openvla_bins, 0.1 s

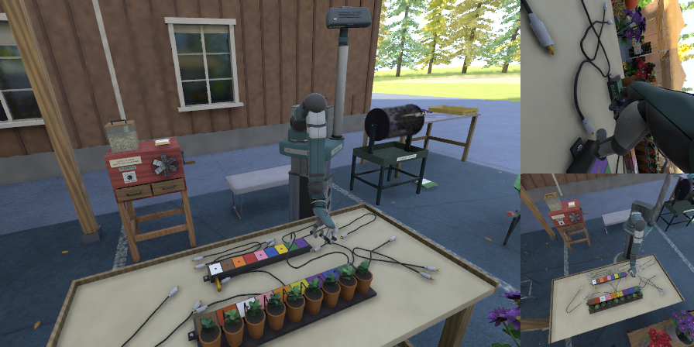R 250 286 1065, -37 93 3, 58 25 -77, 27, tips 17 18 107, 16 75 108, 7 43 75. Base. Camera 712, -5 -93 -37

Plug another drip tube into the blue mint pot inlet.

124 133 130 130 132 128 24 128 128 128 128 128 128 128 128 128 128 128 128
